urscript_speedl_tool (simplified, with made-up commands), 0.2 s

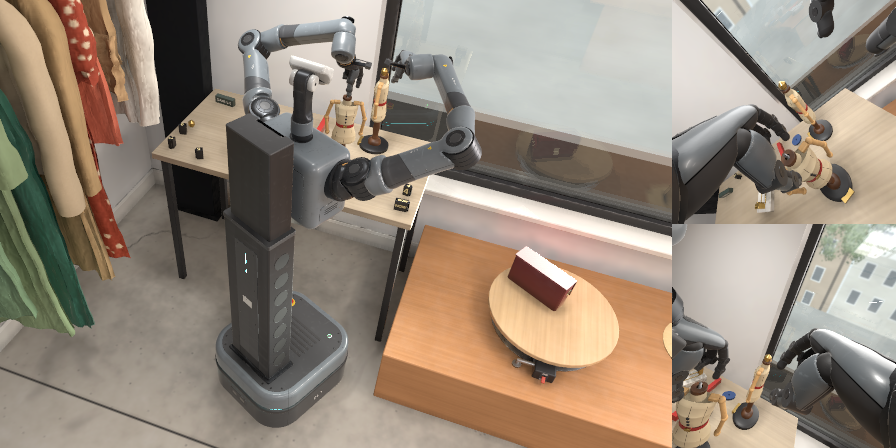R 277 955 1780, -24 87 43, 22 -38 90, 18, tips 16 23 123, 26 70 125, 6 44 75, -13 40 67. L 140 1043 1823, 0 100 1, -33 1 -94, 32, tips 17 -13 124, 27 -80 125, 6 -44 75, -13 -40 66. Base. Camera 1428, 5 68 73, 100 -8 0

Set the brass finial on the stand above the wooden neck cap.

right: speedl(in_tool([0.000, 0.000, 0.000, 0.00, 0.00, 0.00]), a=5)
right: rq_move(208)
right: set_thumb([0.000, 0.000, 0.000])
right: set_index([0.000, 0.000, 0.000])
right: set_middle([0.000, 0.000, 0.000])
right: set_ring([0.000, 0.000, 0.000])
left: speedl(in_tool([0.014, 0.015, -0.031, 0.00, -0.02, 0.00]), a=5)
left: rq_move(168)
left: set_thumb([0.000, 0.000, 0.000])
left: set_index([0.000, 0.000, 0.000])
left: set_middle([0.000, 0.000, 0.000])
left: set_ring([0.000, 0.000, 0.000])
set_base([0.000, 0.000, 0.00])
